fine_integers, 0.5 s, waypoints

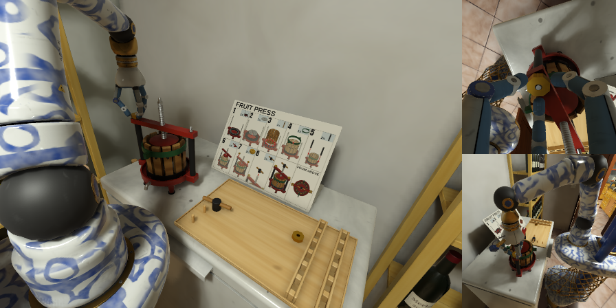R 410 338 251, 0 0 -100, 71 -70 0, 36, tips 0 -26 147, 23 13 147, -22 13 147. Base. Camera 9 -330 514, 72 48 -50, 58 -81 5
40975,33846,25082,-29002,-12072,-54,3591,0,-2552,14707,2289,1308,14680,-2246,1309,14698,0,0,0

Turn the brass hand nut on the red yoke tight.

40968,33851,25071,-28699,-12775,-66,412,0,634,12859,-1439,-894,12029,1420,-861,12054,-2,-5,0
